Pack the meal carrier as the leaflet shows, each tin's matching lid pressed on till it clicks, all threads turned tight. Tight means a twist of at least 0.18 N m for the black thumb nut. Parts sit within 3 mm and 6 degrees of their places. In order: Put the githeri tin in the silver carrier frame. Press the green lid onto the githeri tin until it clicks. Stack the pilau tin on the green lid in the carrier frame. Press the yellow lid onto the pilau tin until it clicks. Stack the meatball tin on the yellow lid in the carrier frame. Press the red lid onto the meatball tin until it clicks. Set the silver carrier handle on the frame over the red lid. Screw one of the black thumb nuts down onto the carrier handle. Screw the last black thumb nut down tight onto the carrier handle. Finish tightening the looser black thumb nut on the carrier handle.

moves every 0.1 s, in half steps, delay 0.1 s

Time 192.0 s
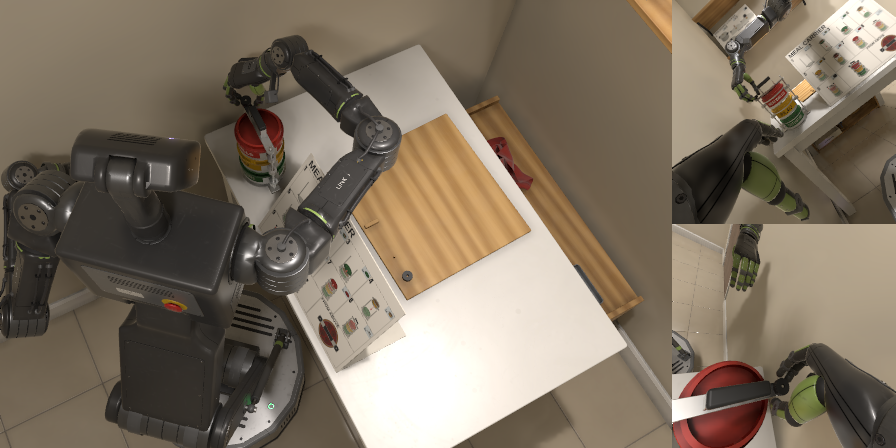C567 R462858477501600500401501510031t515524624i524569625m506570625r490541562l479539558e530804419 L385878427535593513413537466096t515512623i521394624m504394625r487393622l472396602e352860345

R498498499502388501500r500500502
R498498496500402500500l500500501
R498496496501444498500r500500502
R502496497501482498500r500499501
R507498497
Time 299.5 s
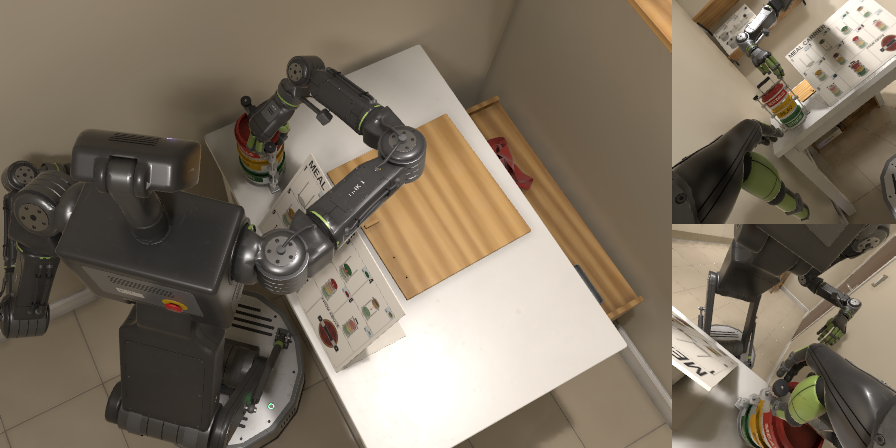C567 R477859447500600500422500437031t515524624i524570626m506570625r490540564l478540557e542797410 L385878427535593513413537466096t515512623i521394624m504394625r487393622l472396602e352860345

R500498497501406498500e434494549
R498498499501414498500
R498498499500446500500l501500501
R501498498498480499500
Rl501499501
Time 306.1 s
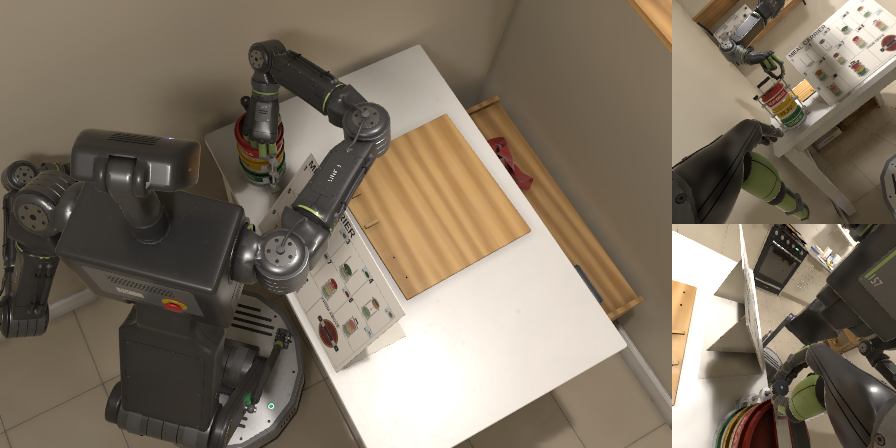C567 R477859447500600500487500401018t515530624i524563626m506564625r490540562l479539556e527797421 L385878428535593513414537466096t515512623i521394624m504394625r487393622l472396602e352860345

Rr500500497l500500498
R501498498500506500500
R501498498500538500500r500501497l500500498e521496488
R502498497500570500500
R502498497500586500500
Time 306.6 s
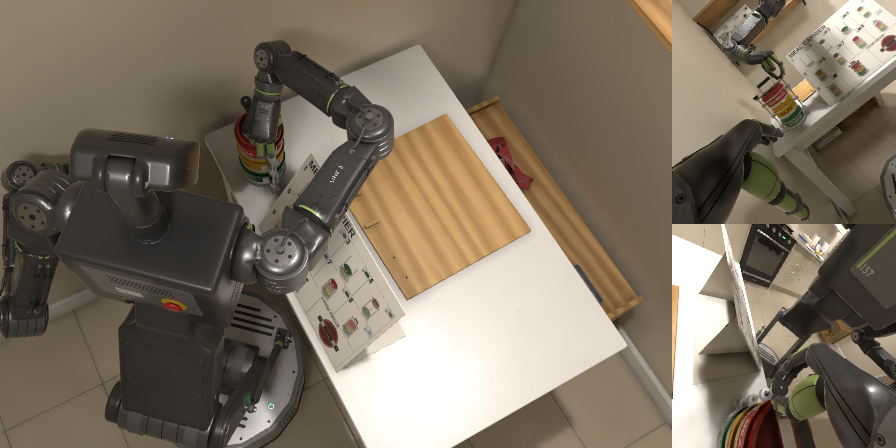C567 R477858447501600500469500405018t515530624i524563626m506563625r490541558l479540553e529797420 L385878428535593513414537467096t515512623i521394624m504394625r487393622l472396602e352860345

R502498497500590500500r500501498l500501499e562500454
R502498497502590501500
R502498497502588501500
R502498497500588500500r499501499l500501499e555492443
R502498497500584500500
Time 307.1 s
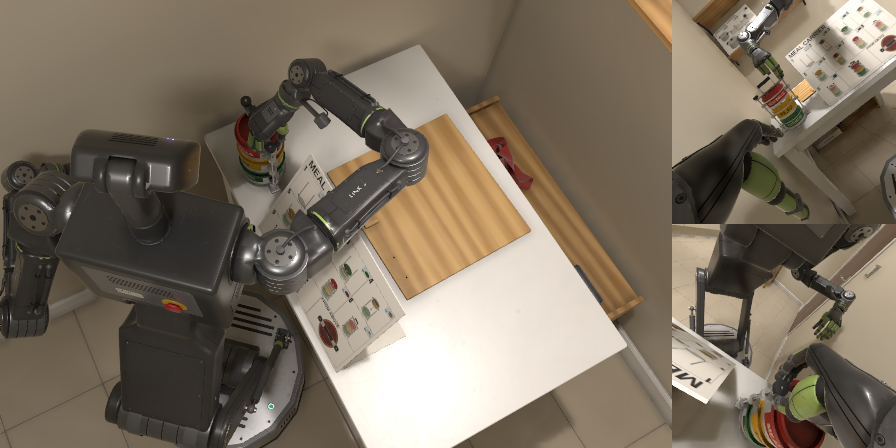C567 R477859446501600500409500458018t515530624i524562626m506564625r490542556l478541552e545797408 L385878427535593513414537466096t515512623i521394624m504394625r487393622l472396602e352860345

R502498497502554501500
hold
R501498498
hold
R501498498500500500500t502511497i499494498m500494498
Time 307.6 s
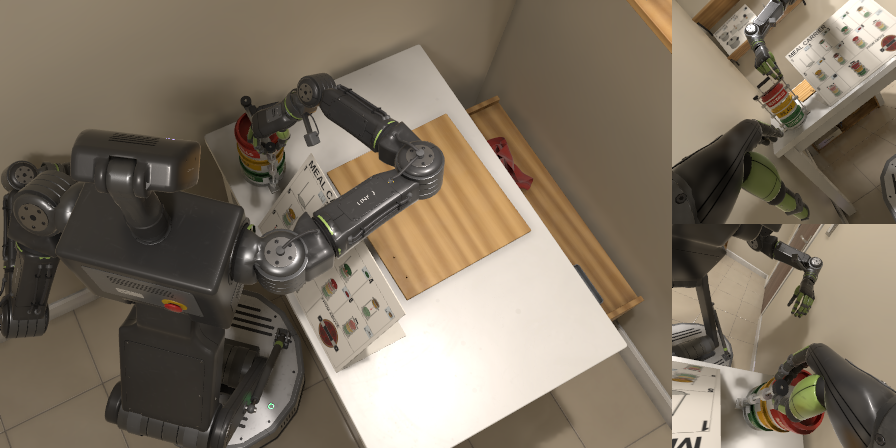C567 R477859446500600500401500489018t514530624i524563626m506564626r490542556l478542551e551796400 L385878427535593513414537466096t515512623i521394624m504394625r487393622l472396602e352860345

Rt501504499i500498499m500498499
Rt500499500i500501500m500501500
Rt500497500i500503500m500503500
Rt500495500i499505500m500505500
Rt500493500i499508500m500506500r500500503l501498502
Rt500496500i499505500m500504500r500499504l501497503
Rm500501500r500498507l500499504
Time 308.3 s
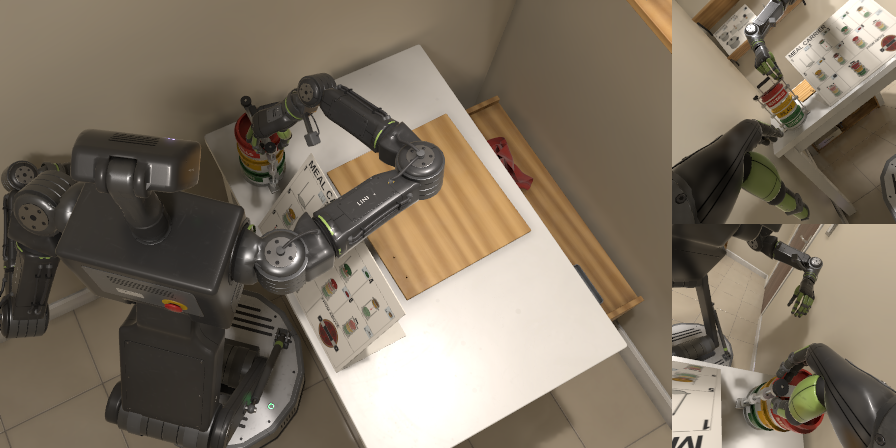C567 R477859446500600500401500489031t514524624i524570626m506570626r490542557l478541552e551796400 L385878427535593513413537467096t515512623i521394624m504394625r487393622l472396602e352860345

R500498497500494500500t501500500i500499500r500500504l500499503
R500498497500462500500r500500504e479504527
R500498500500430500500r500500502l501500502
R499498502500414500500r500500502l501500502e447508558
R497500500500410500500r500500502
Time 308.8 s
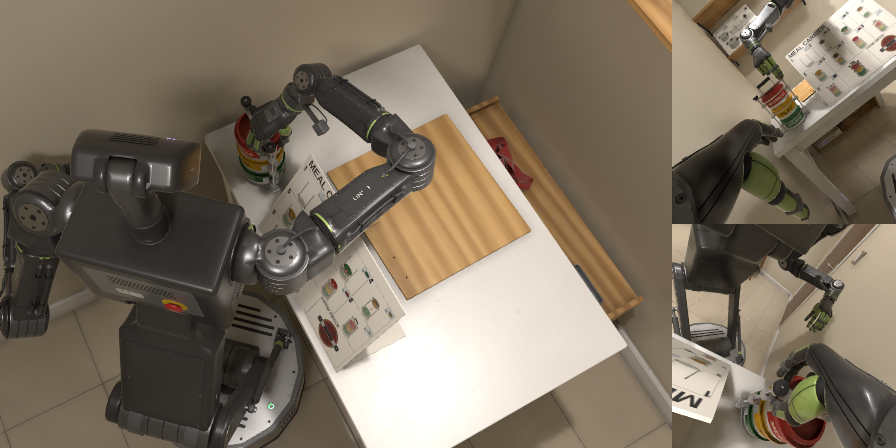C567 R477858446500600500410500456032t515523624i524570626m506570626r490541564l478539556e547797405 L386878427535593513413537467096t515512623i521394624m504394625r487393622l472396602e352860345

R497498500501410498500l500500502e439498555
R500500497501412498500r500499501
R500498497501412498500r500499501l500500502
R498496499500418500500e441490539
R500498497498448499500
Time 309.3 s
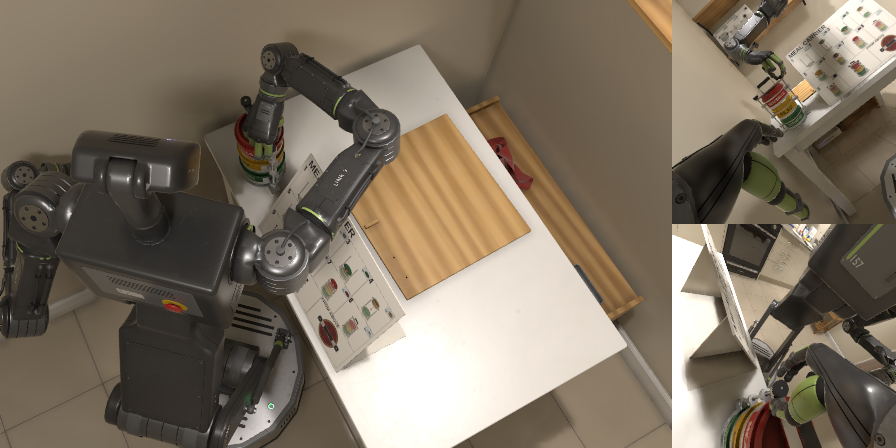C567 R477859447500600500472500404032t515523624i524570626m506570626r490540566l478539559e532798418 L385878427535593513413537467096t515512623i521394624m504394625r487393622l472396602e352861345

R501498498501480498500
hold
hold
hold
hold
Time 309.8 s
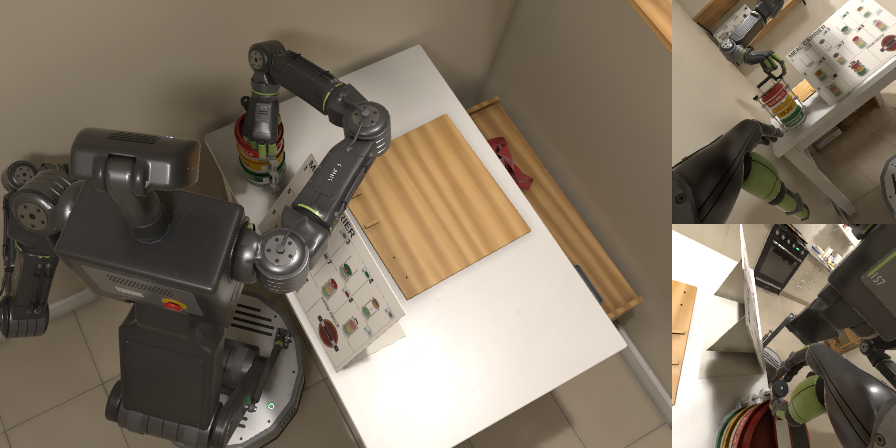C567 R477859447500600500487500401032t515523624i524570626m506570626r490540566l478539560e527796421 L385878427535593513414537466096t515512623i521394624m504394625r487393622l472396602e352859345

Rt500505500i500493499m500494499
hold
Rt500505500i500493500m500494500
Rt500504500i500496500m500495500
Rt500504500i500501500m500501500
Rt500505499i500498499m500498499
Rt501510497i499495498m500496498r500500497l501500498
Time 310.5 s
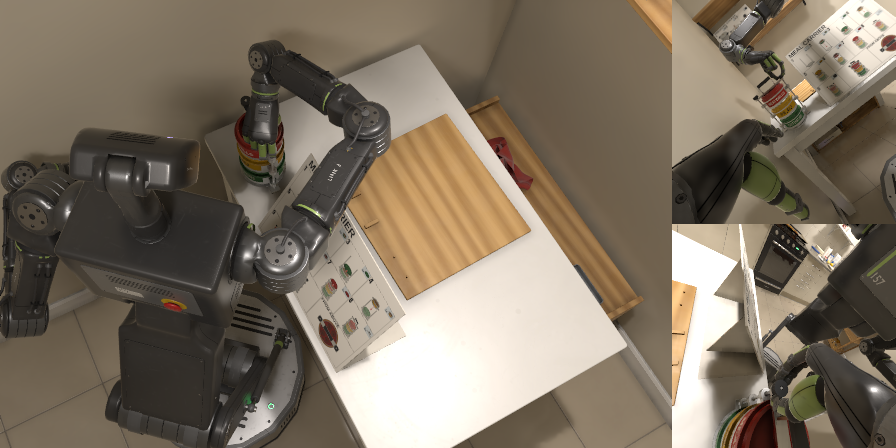C567 R477858447500600500487500401021t515528625i524564626m506565625r490540566l478539560e527796421 L385878427535593513414537466096t515512623i521394624m504394625r487393622l472396602e352859345

Rt501514496i499492498m500493498
Rm499493497r500500497l501501497
Rt501513496i499492498m499492497r500500497l501501497
Rr500500497
Rm500494498r500500497l500500498
R501498498500520500500r500500497l500500498
R501498498500554500500
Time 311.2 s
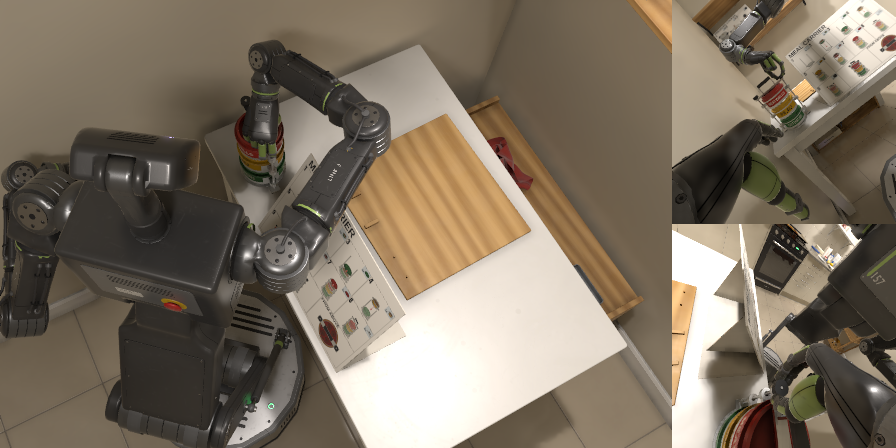C567 R477859447500600500487500401018t516530624i524563625m506563625r490540561l479540555e527796421 L385878428535593513414537466096t515512623i521394624m504394625r487393622l472396602e352859345

R502498497500578500500r500501497l500501498
R502498497499586502500e559500458
R502498497499586502500
R501496498500588500500m500493498r500501499l500501498
R501498498502588501500e561490442
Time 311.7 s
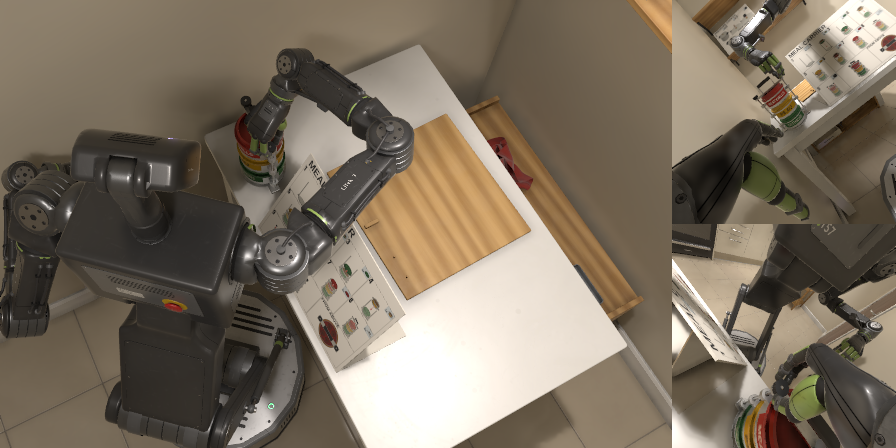C567 R477859446500600499429500430018t514530624i524562625m506564625r490541557l478541552e539797412 L385878427535593513414537466096t515512623i521394624m504394625r487393622l472396602e352860345

R501498498502588501500 Le502500501
R502496497500568500500m500493497r500501499
R501498498500534500500
hold
hold
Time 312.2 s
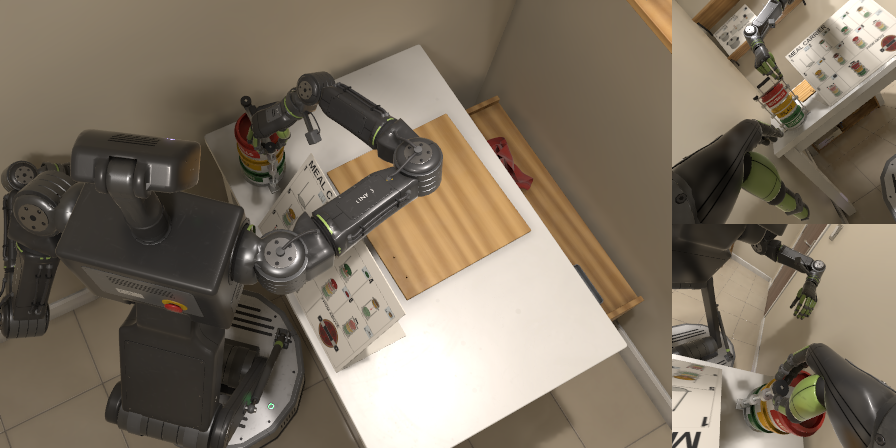C567 R477859446500600499401500487018t514530624i524562625m506564625r490542556l478542551e550794401 L385878427535593513414537466096t515512623i521394624m504394625r487393622l472396602e352860345

hold
Rt502507499i499496499m500496499
Rt499500500i500499500m500499500
Rt500498500i500502500m500502500
Rt500496500i500504500m500504500
Rt501495500i500507500m500505500r500499502l500499501
Ri500506500m500505500r500497503l501497503
Rm500502500r500499506l501498505
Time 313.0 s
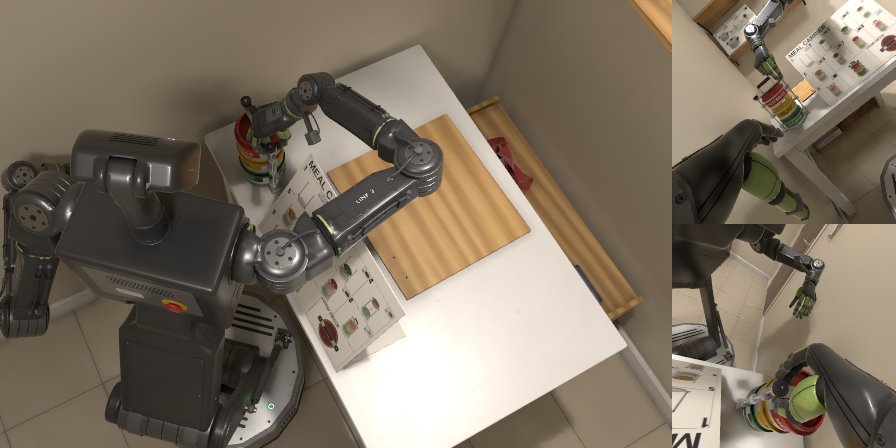C567 R477859446500600500401500487026t514526624i524567626m506568626r490542556l478541551e551794401 L385878427535593513413537467096t515512623i521394624m504394625r487393622l472396602e352860345

Ri499501500r500499504
R500498497500480500500r500500503
R500498497500446500500r500500502l500501503
R500498500502422501500r500500502
R499500502500414500500r500500502l500500503
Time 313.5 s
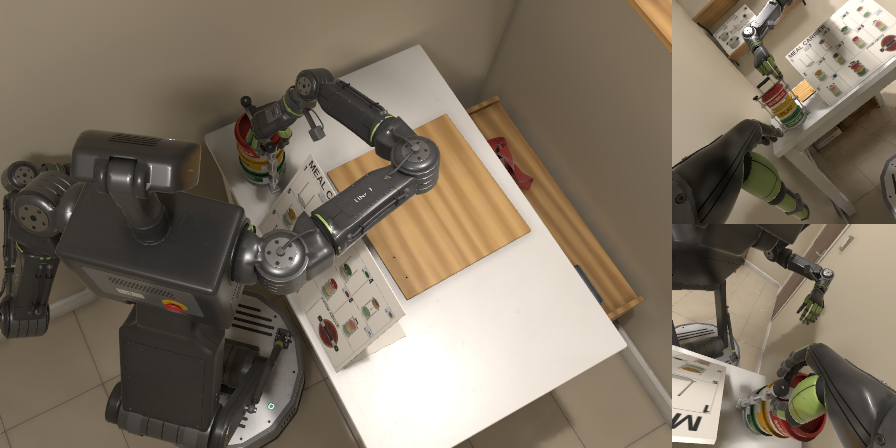C567 R477859446500600500405500469032t514524624i523570626m506570626r490540562l479540556e548796404 L386878427535593513413537467096t515512623i521394624m504394625r487393622l472396602e352860345

R497498500501412498500r500500502e441500556
R497498498501412498500r500500502 Le500500500
R498498499500412500500
R500498500500412500500
R500502497501432498500
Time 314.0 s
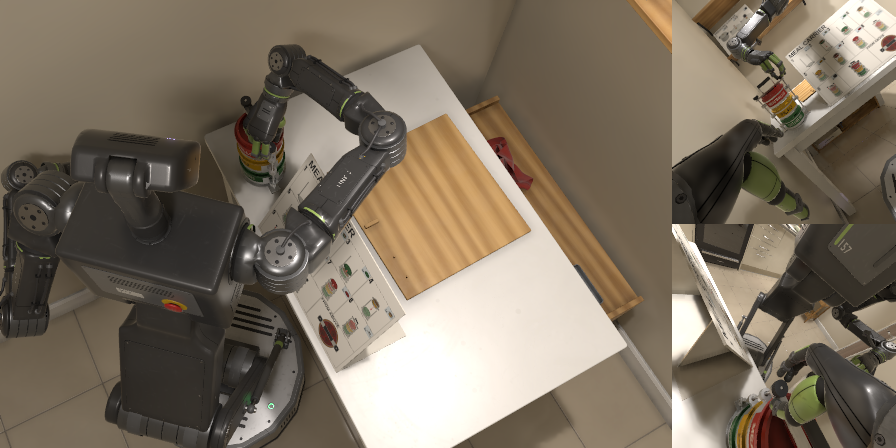C567 R477858447500600500457500410032t514524624i523570626m506570626r490540565l478540559e533797418 L385878427535593513413537467096t515512623i521394624m504394625r487393622l472396602e352860345

R500498497501468498500
hold
hold
R502500497500500500500
R501500498
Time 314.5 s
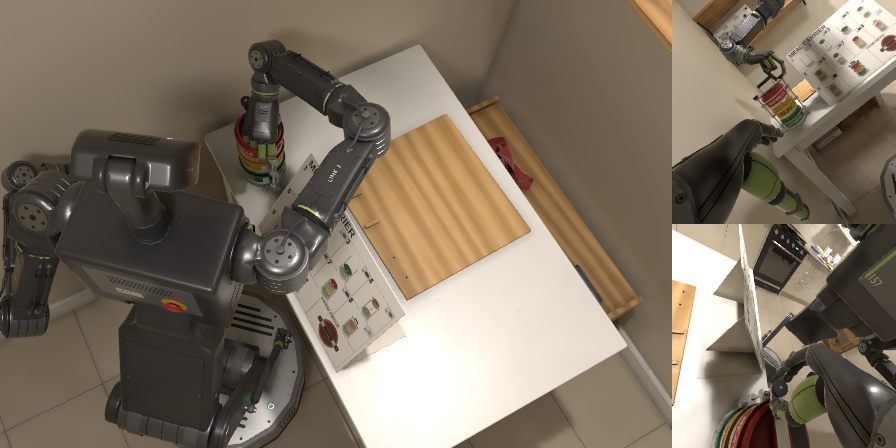C567 R476858447500600500487500401032t514524624i523570626m506570626r490540566l479540559e527797421 L385878427535593513414537466096t515512623i521394624m504394625r487393622l472396602e352860345

hold
Rt501505500i500494500m500494500
hold
Ri500494500m500494500
Rt500504500i500495500m500495500
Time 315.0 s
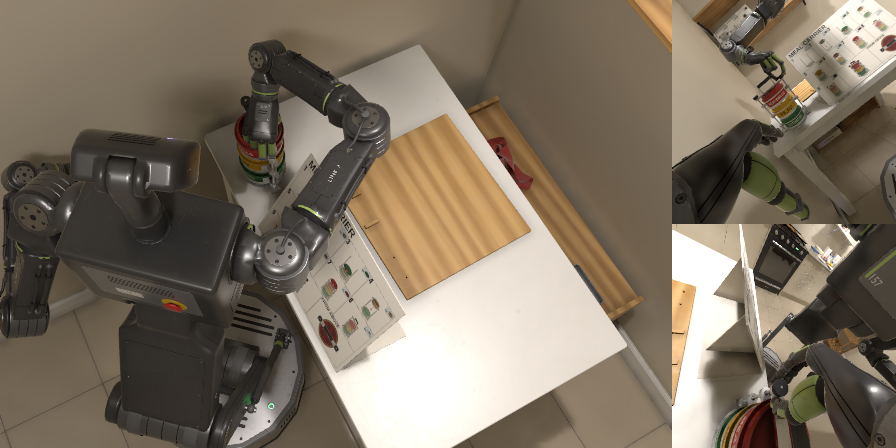C567 R476859447500600500487500401024t515527624i523566626m506566626r490540566l479540559e527797421 L385878427535593513414537466096t515512623i521394624m504394625r487393622l472396602e352860345

Rt500499500i500498499m500499499
Rt500505499i500497499m500497499
Rt501511497i499495498m499495497r500500497l500500498
Rt501515496i499493498m499493497l501500497
Rt501513496
Rt501513497i499492498m500493498r500500497l501501498
Rl500500498
Rr500500497l500500498
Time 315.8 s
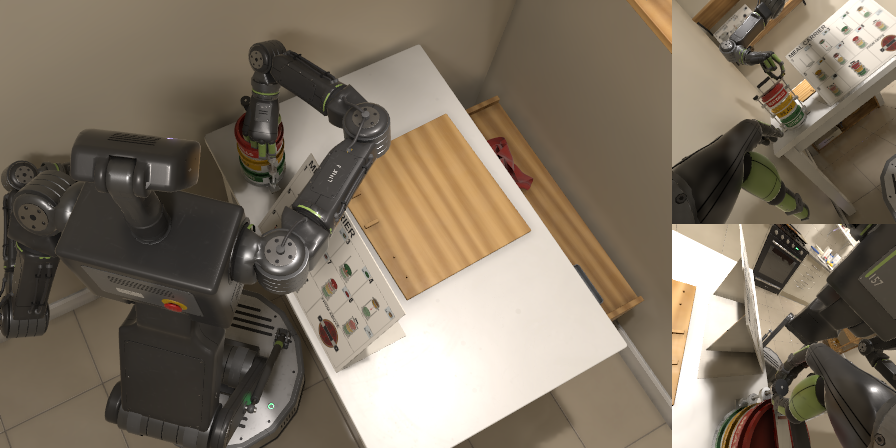C567 R477859447500600500487500401019t515530624i524564625m506564625r490540562l479540556e527797421 L385878427535593513414537466096t515512623i521394624m504394625r487393622l472396602e352860345

R501496498500520500500t502513496r500500497l500500498
R501496498500554500500e535496478
R502498497500576500500m500492497r500501498l500501498
R502498497500584500500
R502498497500586500500e562500451
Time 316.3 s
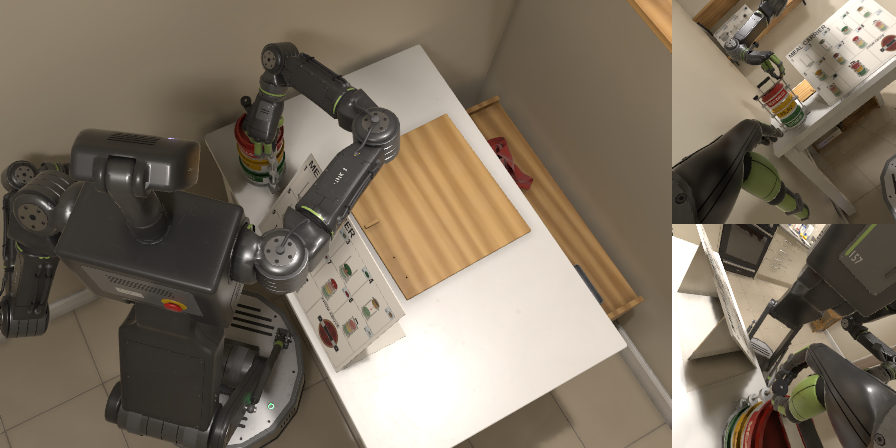C567 R477859447500600500455500411019t515530624i524563626m506564626r491540558l479540553e533797417 L385878428535593513414537467096t515512623i521394624m504394625r487393622l472396602e352860345

R502496497500586500500r499501499l500501498
R501496498500586500500
R501498498500588500500e555488443
R502498497502568501500r500501499
R502496497502532501500
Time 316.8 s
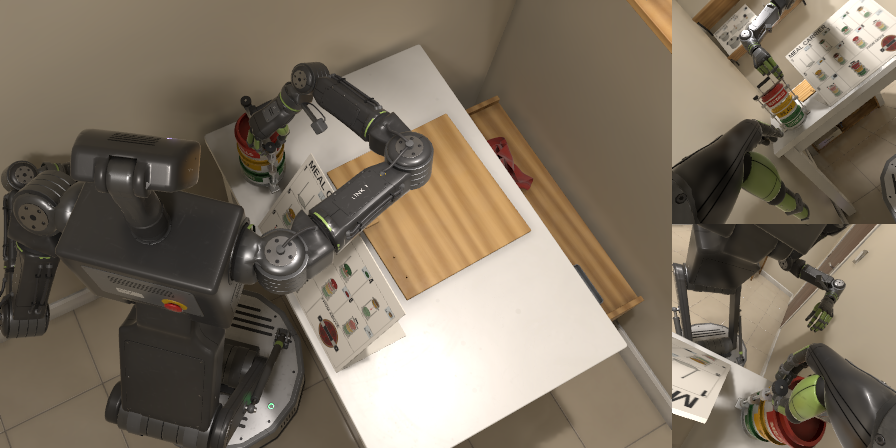C567 R477859447501600500405501470019t515530624i524563626m506564626r490541557l478542551e548796404 L385878427535593513414537466096t515512623i521394624m504394625r487393622l472396602e352861345

hold
hold
R501498498500500500500
Rt501507498i499496499m500496498
Rt499500500i500499500m500500501
Rt500498500i500502500m500502500
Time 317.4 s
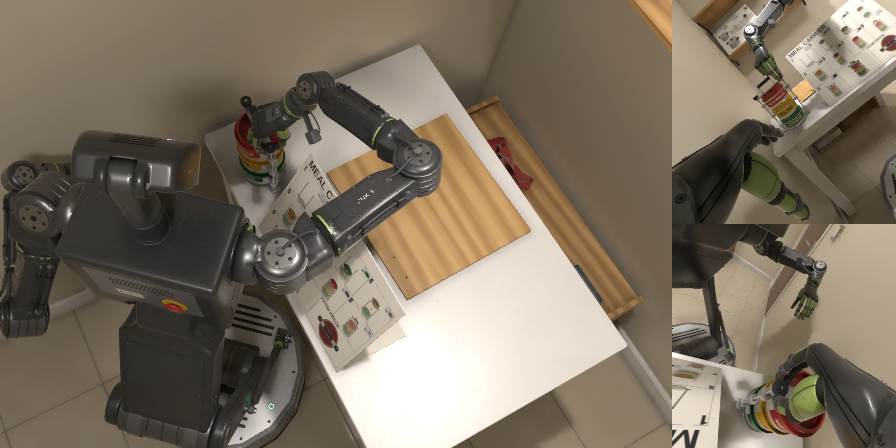C567 R477859446500600500401500484020t515529624i524563626m507564626r490542556l478542551e550796401 L385878427535593513413537467096t515512623i521394624m504394625r487393622l472396602e352861345

Rt500496500i500504500m500504500
Rt501495500i500506500m500506499r500499502l500499501
R501498498r500497503l500498505
Rm500502499r500499506l500499504
Rr500499504l501498504
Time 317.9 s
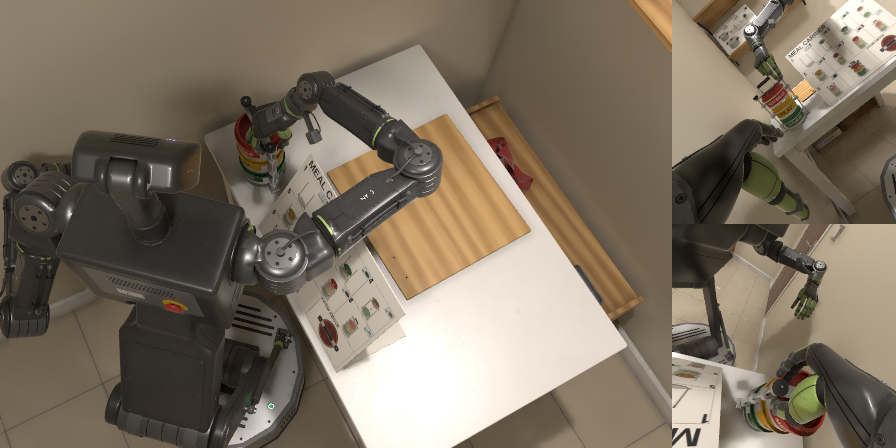C567 R477859447500600500401500484031t515524624i524570626m507571626r490540559l478540553e550796401 L386878427535593513413537467096t515512623i521394624m504394625r487393622l472396602e352861345

R498498499500482500500r500500503l501499504
R498498499500448500500r500500502l501499504
R498500499500422500500r500500502e454508551
R500500500500414500500r500500502
R500498500500414500500r500500502l500500501
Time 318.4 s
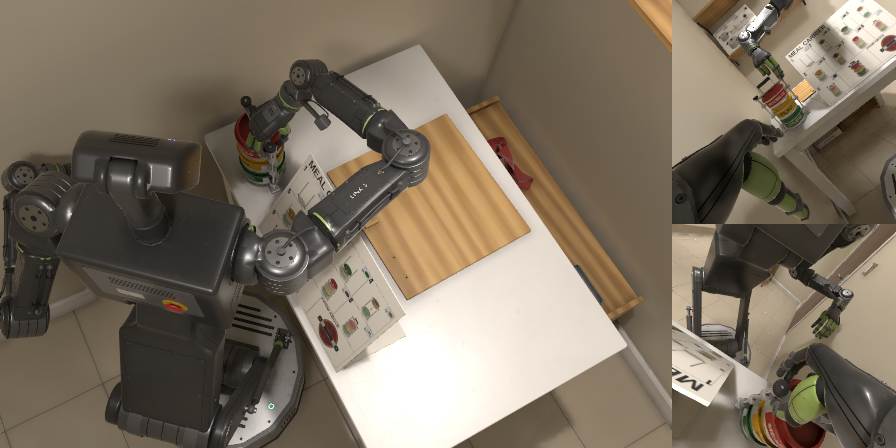C567 R477859447500600500416500446032t515523624i524570626m507570625r490540564l479539559e545797407 L386878427535593513414537466096t515512623i521394624m504394625r487393622l472396602e352861345

R498500499500412500500r500500502e440498550
R497498498501412498500 Le500500500
R498498496501414498500
R500496500500434500500
R501500498500468500500
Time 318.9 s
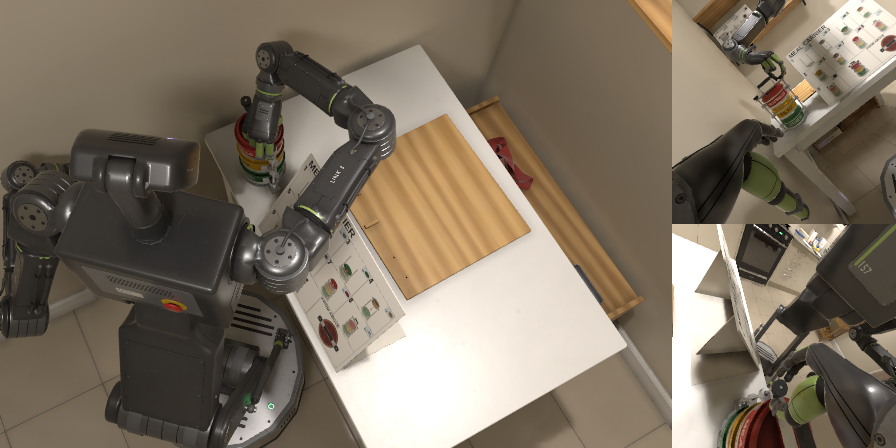C567 R476859447500600500479500402032t515523624i524570626m507570625r490540566l479539559e529796420 L385878427535593513414537466096t515512623i521394624m504394625r487393622l472396602e352860345

R501498498501492498500
R502498497
hold
hold
Rt500505500i500493499m500496500
Rt500510500
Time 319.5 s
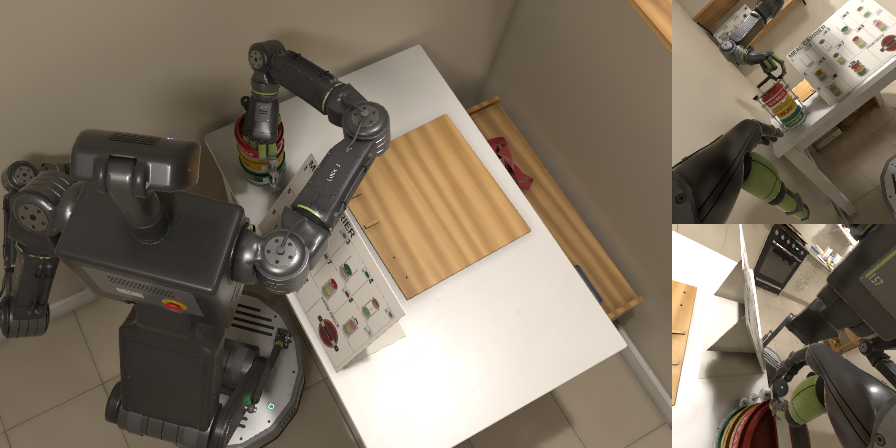C567 R477859447500600500487500401032t515523624i524570626m507570625r490540566l479539559e527796421 L385878427535593513414537466096t515512623i521394624m504394625r487393622l472396602e352860345

Rt500504500m500496500
Rt500504500i500495500m500496500
Rt500498500i499501500m500496500
Rm500495500
Rt501505499i499498499m500499499
Rt501510498i499495499m500497498r500500497l500500498
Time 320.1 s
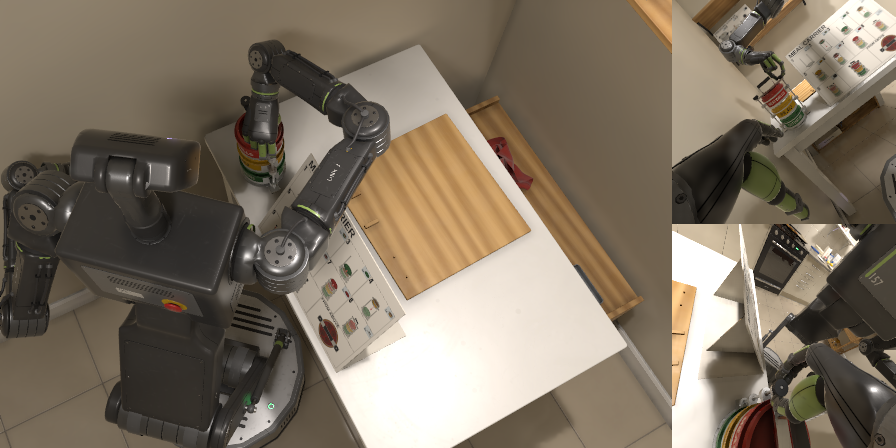C567 R477859447501600500487500401022t515528624i524565625m507564625r490540566l479539559e527796421 L385878427535593513414537467096t515512623i521394624m504394625r487393622l472396602e352860345

R501498498t501507499i500496500m500499499l501500497
Rt500507498i500496499m499497499r500500497
Rt501507498i500495499m499496499r500500497l501501497
Rt501508497r500500497
R501498498500506500500t501509498i499494499m500495499l500500498
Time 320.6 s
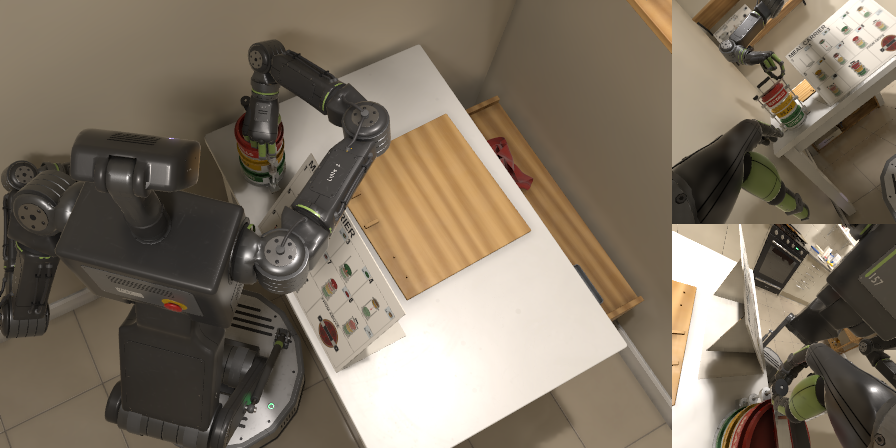C567 R477859447501600500487500401019t515530624i524563625m506564625r490540562l479539556e527796421 L385878427535593513414537466096t515512623i521394624m504394625r487393622l472396602e352860345

R501498498500534500500r500500497l500500498
R502498497500566500500l500500498
R502498497502582501500e555506463
R502498497502584501500r500501498l500501498
R501498498499586502500t502511497i499494498m500495498e558498453
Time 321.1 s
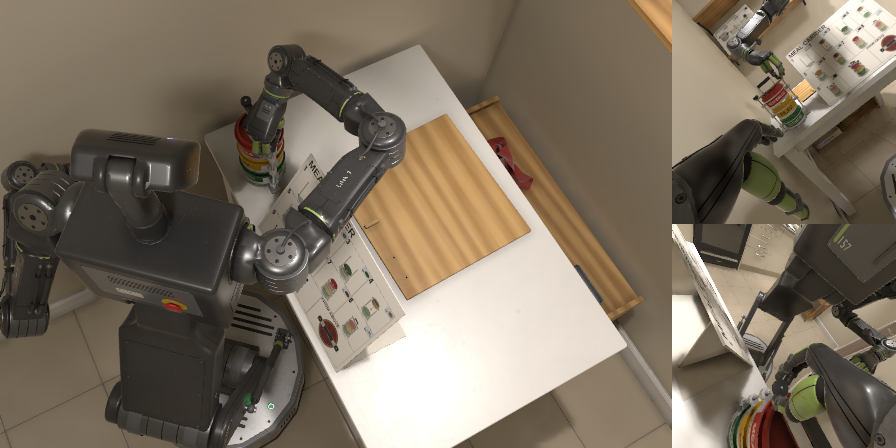C567 R477859447501600500442501418019t514530624i524563626m506564625r491540558l479540553e534798416 L385878427535593513414537467096t515512623i521394624m504394625r487393622l472396602e352860345

R501498498499586502500t502512497i499493498
R501498498500586500500t502514496m500493497r499501499l500501499
R501498498502580501500e550486447
R501498498502550501500t502513496i498492497r499502499
hold
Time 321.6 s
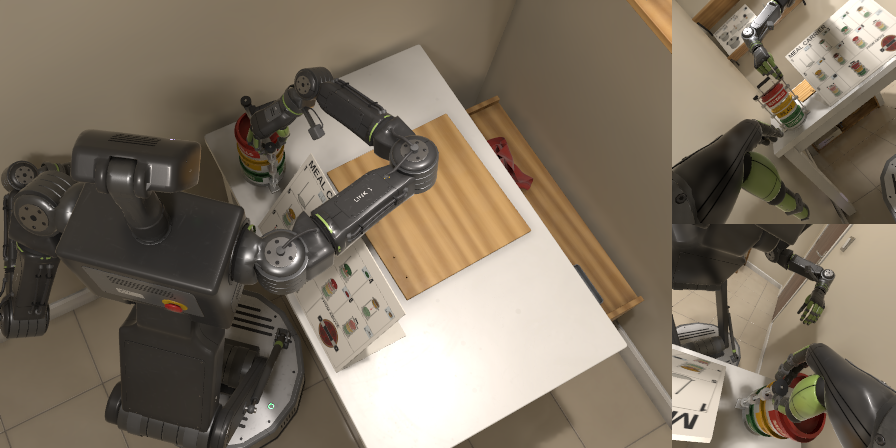C567 R477859447500600500402500479018t514530624i524563626m506564625r490541556l478541551e549796403 L385878427535593513413537467096t515512623i521394624m504394625r487393622l472396602e352861345

R501498498500502500500
Rt502509498i499494498m500496498
Rt502506499i499496499m500497499
Rt500502500i500498500m500499500
Rt500499500i500501500m500501500
Rt500497500i500503500m500503500
Rt500495500i500505500m500505500
Rt500495500i500505500m500505500r500500503l500500503
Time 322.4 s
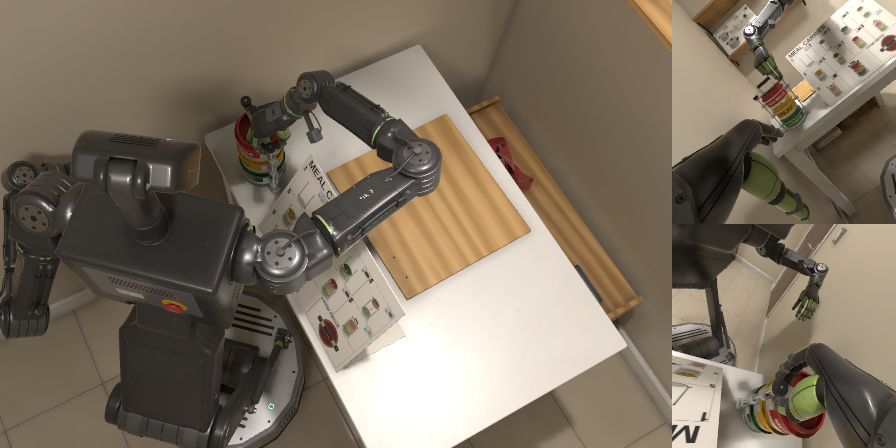C567 R477859447500600500402500482022t514528624i524565626m507566626r490542556l478541551e550795401 L385878427535593513413537467096t515512623i521394624m504394625r487393622l472396602e352861345

Rm500503500r500499504l500499503
Rt501499500r500498507l501498506
R500498497500494500500r500499504l500499503
R498498499500466500500t501500500r500500504l500500503
R498500499500434500500r500500502l500500502
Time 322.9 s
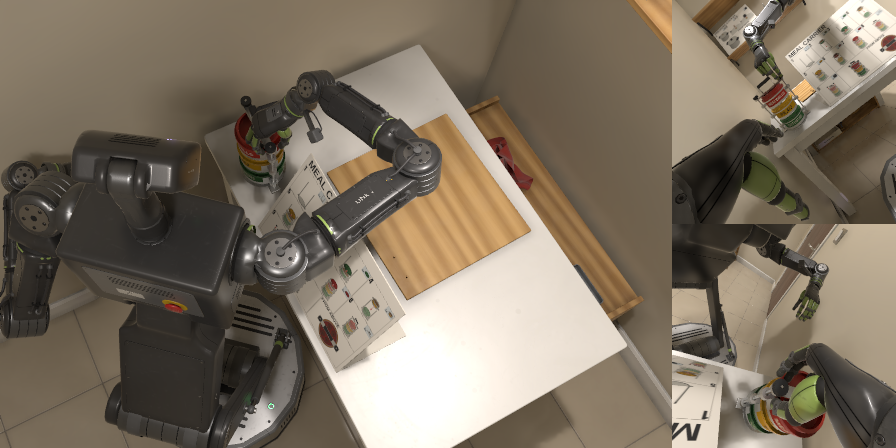C567 R477859446500600500402500481031t515524624i524570626m507570626r490541562l478540556e550796402 L385878427535593513413537467096t515512623i521394624m504394625r487393622l472396602e352861345

R498500499500418500500r500500502e450506553
R498498499500414500500r500500502
R498498499501416498500r500500502l501500501
R498498499501416498500e440498546
R500498497500416500500r500499501
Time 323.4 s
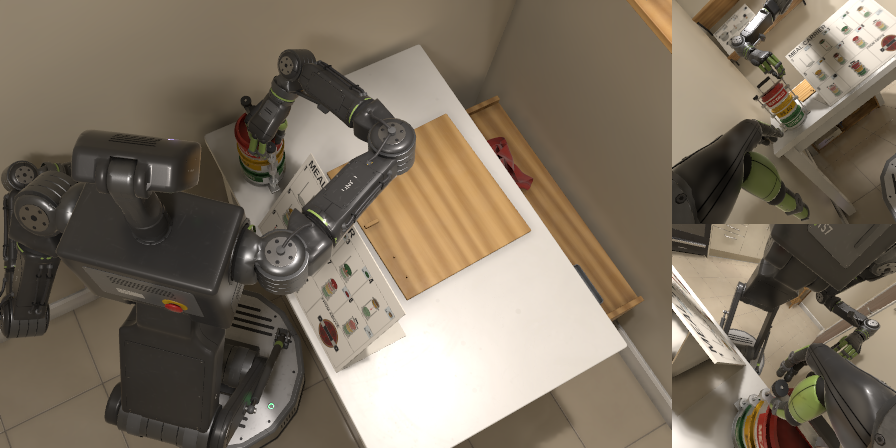C567 R477859447500600500438500421031t515524624i524570626m507570626r490541565l478540558e537798414 L385878428535593513413537466096t515512623i521394624m504394625r487393622l472396602e352861345

R501498498500422500500l500499501e450492533
R500500497500450500500 Le500500500
hold
hold
hold
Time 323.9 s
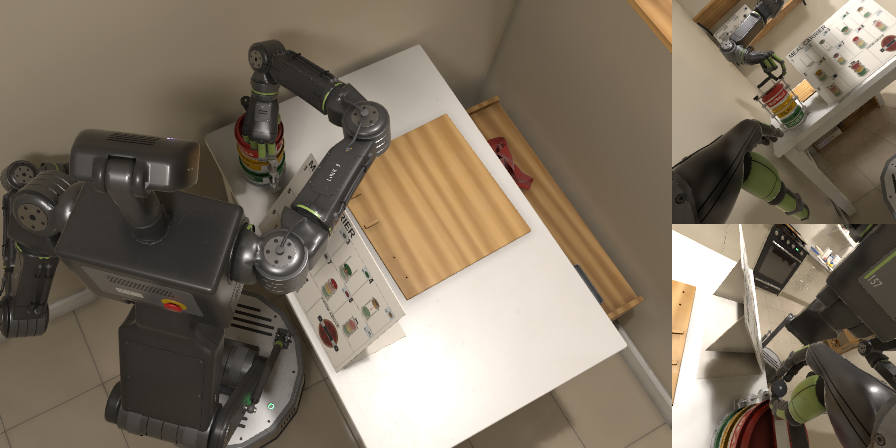C567 R476858447500600500488500401031t515524624i524570626m507570626r490540566l478539560e527796421 L385878427535593513414537467096t515512623i521394624m504394625r487393622l472396602e352860345

hold
R501498498
Rt500505500i500494500m500494500
R501498498
Ri500494500m500494500
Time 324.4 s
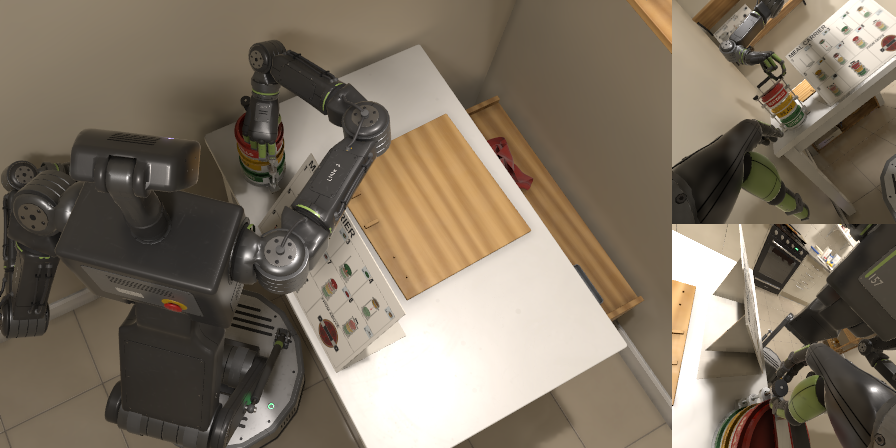C567 R476859447500600500487500401026t515526624i524567626m507568626r490540566l478539560e527796421 L385878427535593513414537466096t515512623i521394624m504394625r487393622l472396602e352860345

Rt500504500i500495500m500495500
Rt500502499i499498499m500498499
Rt500507498i499496499m500496498r500500498l501501498
Rt501513496i499494498m499494497r500500497
Rt501514496l501500497
Rt501514496i499493498m499493497r500500497l501500497
Rr500500497
Rt500509498i499495498m500495498r500500497l500500498
Rr500500497l500500498
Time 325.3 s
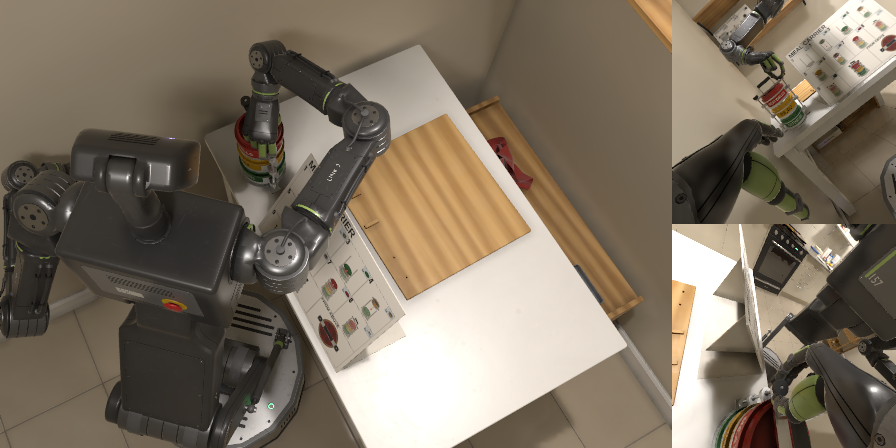C567 R477859447500600500487500401018t515530624i524563625m506563625r490540562l479539556e527796421 L385878428535593513414537466096t515512623i521394624m504394625r487393622l472396602e352860345

R501496498501524498500l500500498
R501496498501568498500i499495499m500496499r500501497l500501498
R502498497500600500500
R502498497500610503500e575504443
R502496497500610503500t502510498i499494499m500494498r500501498l500501498 Le500500500
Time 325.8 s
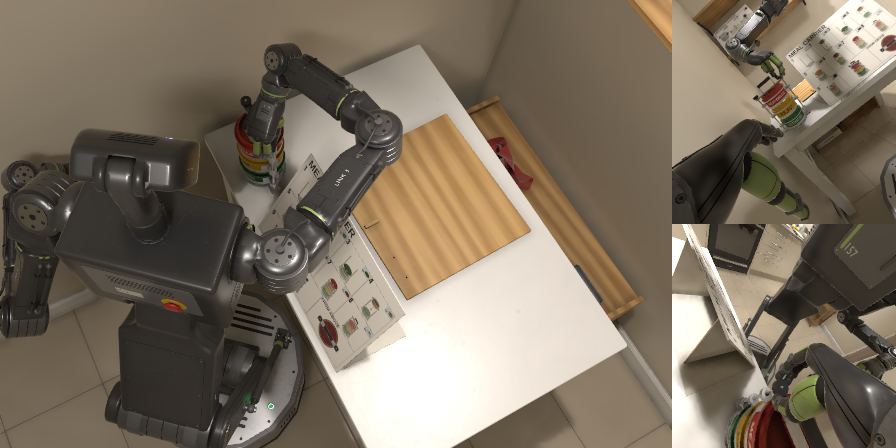C567 R477859447501600500447501415019t514530624i524563625m506564625r490540558l479540553e535798416 L385878428535593513414537467096t515512623i521394624m504394625r487393622l472396602e352860345

R501498498500612500500t503512497i499493498m500493497e571488431
R500498497500586500500t503512497m500492497r500501499
R501496498502544501500i498492497r500501499
Rr500502499l500501500
Rt503513496
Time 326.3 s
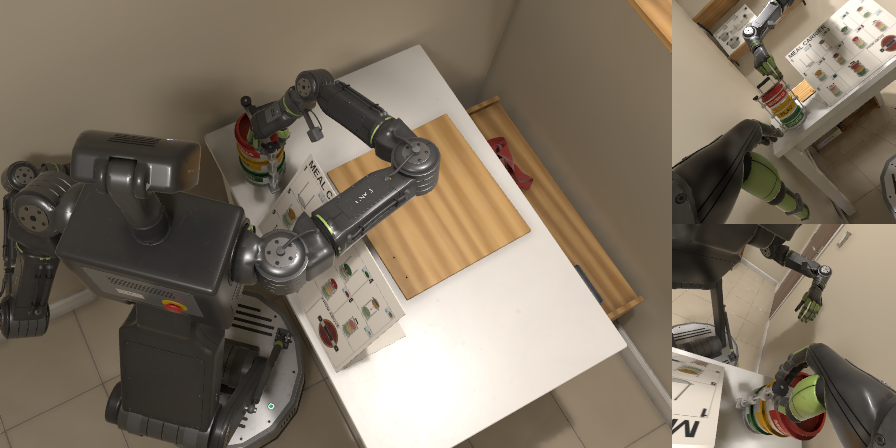C567 R477859446500600500402500480018t514530624i524563625m506564625r490541556l478541551e550796402 L385878427535593513413537467096t515512623i521394624m504394625r487393622l472396602e352860345

hold
Rt501506498i500496499m500496499
Rt499500500i500499500m500500501r500499500l500499500
Rt500498500i500502500m500502500
Rt500496500i499504500m500504499
Rt500494500i500506500m500505499r500499502l500500501
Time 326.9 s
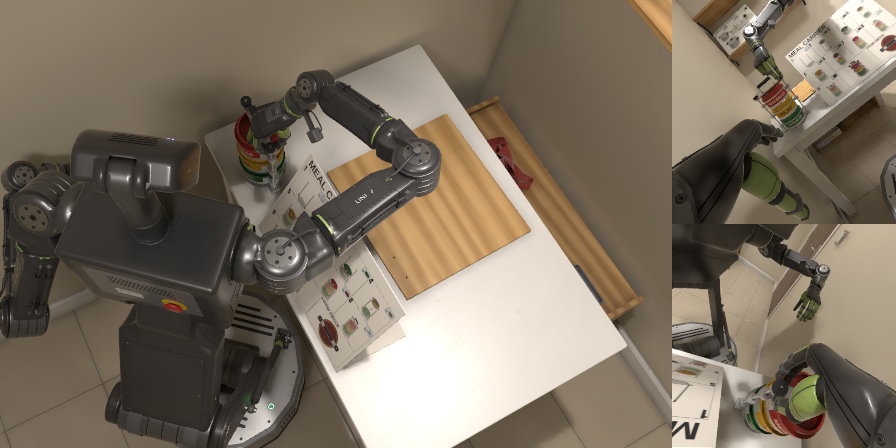C567 R477859447500600500402500480022t514529624i524565626m506566626r490542556l478541551e550796402 L385878427535593513413537467096t515512623i521394624m504394625r487393622l472396602e352860345

Rt500495500m500505499r500499506l501498503
Ri500503500m500502500r500499506l501498505
Rr500499503l501499503
R500498497500476500500r500500502l500500502
R500498497500432500500r500500502l500500502e460506545
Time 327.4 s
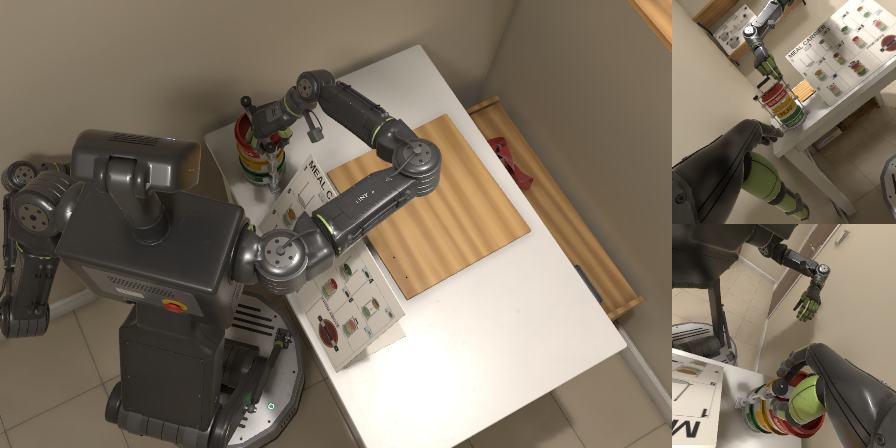C567 R477859447500600500402500478032t514523624i524570626m506570625r491541562l478539555e550796401 L385878427535593513413537467096t515512623i521394624m504394625r487393622l472396602e352860345

R498500499500400500500
R497500500500390500500r500500502e426504570
R497500500500388500500r500500502l500500502 Le500498500
R498498499501386498500
R498496499501412498500r500500502
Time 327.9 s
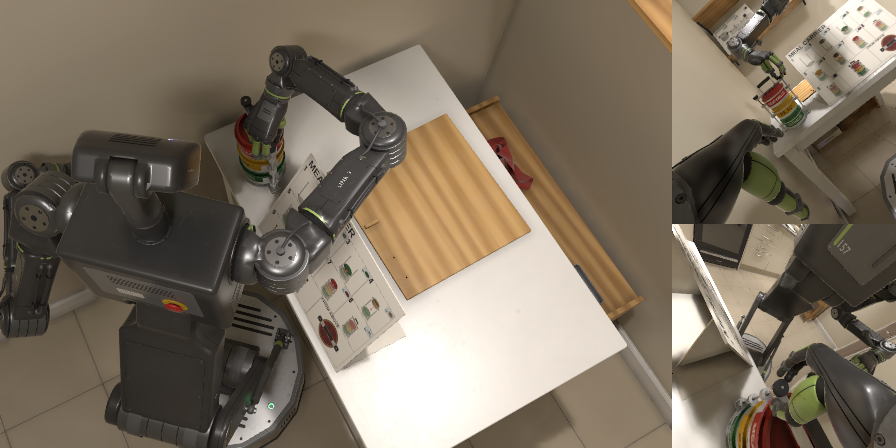C567 R477859447499600500459500409032t514523624i524570626m506570625r491541565l478539558e535797416 L385878428535593513413537467096t515512623i521394624m504394625r487393622l472396602e352861345

R500500497500458497500l501500501
R502498497
hold
R502498497500500500500
R501498498t501509500i500494500m500495500
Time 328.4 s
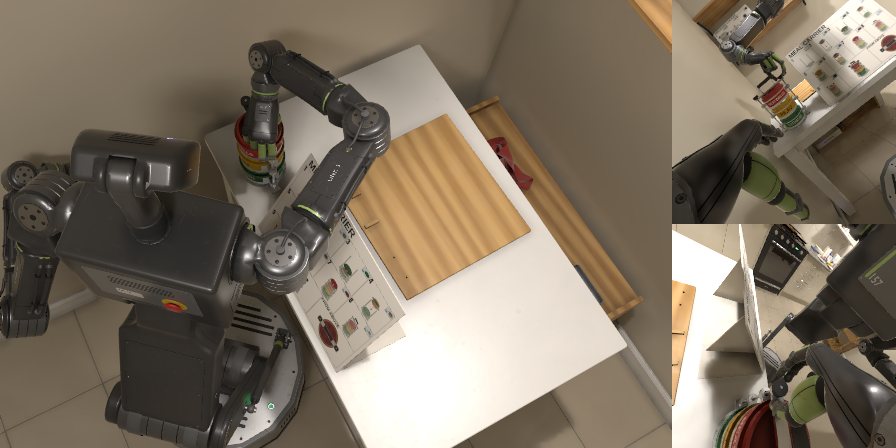C567 R477859447500600500487500401032t514523624i524570626m506570625r491541566l479539559e527797421 L385878427535593513414537466096t515512623i521394624m504394625r487393622l472396602e352860345

R501498498
Rt500504500i500494500m500495500
Rt500498500i500495500m500495500
Rt500502499i500498499m500499499
Rt501509498i499496499m500498499r499500498l500500499
